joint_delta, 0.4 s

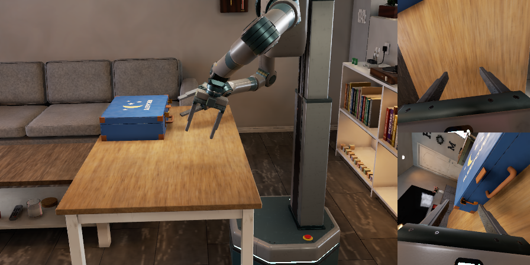R joints -8 27 -36 116 -28 -20 121, 517 -76 128, 86 47 -21, -6 -31 -95, 87. L joints 80 71 -123 134 33 -60 -6, 433 364 136, 34 0 -94, -94 0 -34, 94. Torso joints 816. Base. Camera 441 2065 701, 0 -95 -32, -100 1 -2

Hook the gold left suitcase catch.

R551615411638567259382521 L499500500500501501500517 B500500500
